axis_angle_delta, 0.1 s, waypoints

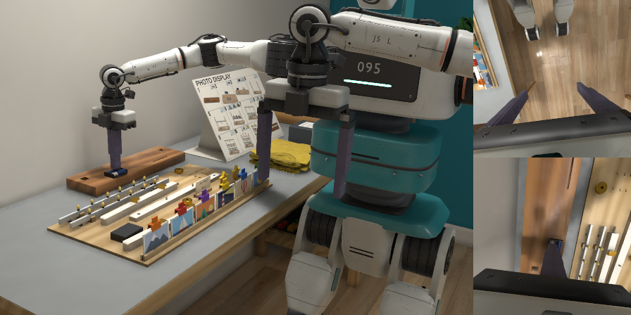R 156 -718 62, 0 0 -100, 0 100 0, 0. L 440 -5 262, 0 0 -100, 0 100 0, 128. Base. Camera 1204 331 574, -81 -49 -31, -53 85 3

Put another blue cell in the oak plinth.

right position: 1.3 1.6 1.4; rotation: 0.00 0.00 1.00 5.1; gripper: 4.0
left position: 0.0 0.1 0.0
base: 0.0 0.0 0.0
